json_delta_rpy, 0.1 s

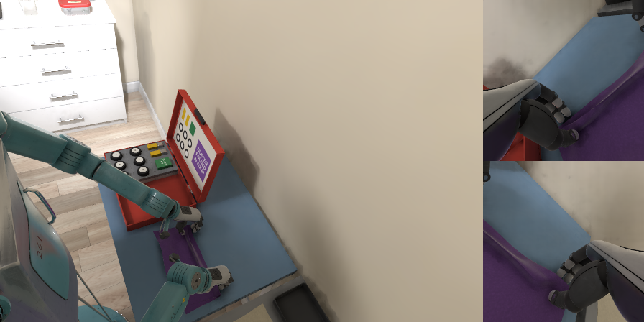R 479 -136 20, 0 0 -100, 100 -7 0, 24, tips 15 27 124, 21 66 125, 4 67 125. L 489 75 20, 0 0 -100, -100 7 0, 25, tips 15 -27 125, 21 -67 125, 4 -67 125. Base. Camera 228 -423 986, 45 53 -72, 85 -51 16

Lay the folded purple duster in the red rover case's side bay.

{"right": {"grip": 0.27, "thumb": {"thumb_x": 0.0, "thumb_y": -1.1, "thumb_z": 0.0}, "index": {"index_x": 0.0, "index_y": 1.9, "index_z": 0.0}, "middle": {"middle_x": 0.0, "middle_y": 0.9, "middle_z": 0.0}}, "left": {"thumb": {"thumb_x": 0.0, "thumb_y": 1.1, "thumb_z": 0.0}}}
